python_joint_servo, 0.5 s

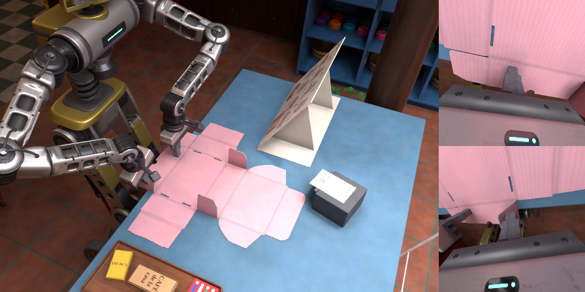R joints 60 74 -90 128 76 -57 55, 302 -213 55, 1 33 -95, -4 -94 -33, 0. L joints 74 7 -108 100 70 -74 96, 311 -38 15, 0 0 -100, -4 -100 0, 0. Torso joints 422. Base. Camera 825 -892 1023, -28 66 -70, 92 40 1
right.servo_j([1.046, 1.284, -1.567, 2.227, 1.333, -0.994, 0.965])
right.gripper.move(0.000)
left.servo_j([1.290, 0.116, -1.879, 1.746, 1.220, -1.295, 1.679])
left.gripper.move(0.000)
torso.move(0.422)
base.move(0.000, 0.000, 0.000)

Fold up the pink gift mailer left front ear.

right.servo_j([1.012, 1.012, -1.624, 2.170, 1.068, -1.159, 1.262])
left.servo_j([1.376, 0.380, -1.905, 1.981, 1.225, -1.292, 1.641])
torso.move(0.421)
